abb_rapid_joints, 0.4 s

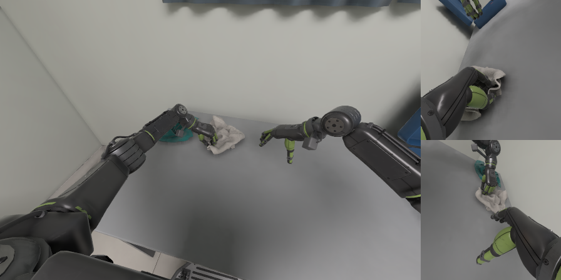R joints 64 44 -57 99 78 -69 -8, 514 -136 907, 0 1 -100, 57 82 1, 96, tips 15 -12 123, 20 102 125, 4 106 125, -13 107 122, -28 105 102. L joints 62 20 -55 39 101 -70 -79, 610 136 775, 3 -15 -99, -16 98 -15, 0, tips 16 -44 122, 21 -58 125, 4 -56 124, -13 -56 122, -28 -57 109. Torso joints 368. Base. Head 13 45. Camera 102 17 1339, 69 15 -71, 22 -98 0
T_ROB_R: MoveAbsJ [63.5,44.1,-57.4,99.5,78.2,-68.6,-7.6], vmax, fine, tool0;
T_ROB_R: g_MoveTo 96.0;
T_ROB_R: Set_thumb [14.7,-12.0,123.0];
T_ROB_R: Set_index [20.5,102.5,125.2];
T_ROB_R: Set_middle [3.9,105.8,125.0];
T_ROB_R: Set_ring [-12.8,106.9,121.7];
T_ROB_R: Set_little [-28.1,104.5,102.1];
T_ROB_L: MoveAbsJ [62.5,20.5,-55.3,38.8,100.6,-70.2,-79.2], vmax, fine, tool0;
T_ROB_L: g_MoveTo 0.0;
T_ROB_L: Set_thumb [15.7,-43.6,121.7];
T_ROB_L: Set_index [21.2,-58.2,125.1];
T_ROB_L: Set_middle [4.1,-56.5,123.6];
T_ROB_L: Set_ring [-12.6,-56.0,121.9];
T_ROB_L: Set_little [-27.7,-56.7,109.5];
Set_torso [367.6];
Set_base [0.0,0.0,0.0];
Set_head [12.5,45.1];

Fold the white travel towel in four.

T_ROB_R: MoveAbsJ [63.6,44.1,-57.4,99.4,78.2,-68.6,-7.6], vmax, fine, tool0;
T_ROB_R: Set_thumb [14.7,-12.0,123.2];
T_ROB_R: Set_index [20.7,106.0,123.8];
T_ROB_R: Set_middle [3.9,106.0,124.9];
T_ROB_R: Set_ring [-12.8,107.1,121.6];
T_ROB_R: Set_little [-28.0,104.8,102.2];
T_ROB_L: MoveAbsJ [62.4,20.0,-55.3,37.9,100.5,-70.2,-79.4], vmax, fine, tool0;
T_ROB_L: Set_thumb [18.6,-65.0,111.1];
T_ROB_L: Set_index [19.6,-41.2,118.1];
T_ROB_L: Set_middle [4.1,-50.4,121.6];
T_ROB_L: Set_ring [-12.0,-52.2,122.0];
T_ROB_L: Set_little [-27.7,-55.0,109.5];
Set_head [12.3,45.2];
